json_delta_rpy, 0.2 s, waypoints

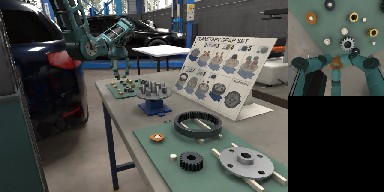R 354 225 85, 0 1 -100, 34 -94 0, 20, tips 0 -17 152, 15 9 152, -18 10 152. Base. Camera -18 -715 318, 45 83 -32, 87 -49 -5

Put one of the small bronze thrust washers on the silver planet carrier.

{"arm": {"position": {"x": 4.5, "y": -31.1, "z": 20.9}, "rotation": {"roll": -0.5, "pitch": 0.0, "yaw": -9.0}, "grip": 0.04, "thumb": {"thumb_x": 0.0, "thumb_y": 10.0, "thumb_z": -4.0}, "index": {"index_x": -12.0, "index_y": -6.0, "index_z": -6.0}, "middle": {"middle_x": 13.0, "middle_y": -8.0, "middle_z": -6.0}}, "base": {"forward": -0.1, "left": 0.0, "turn_left": 0.0}}
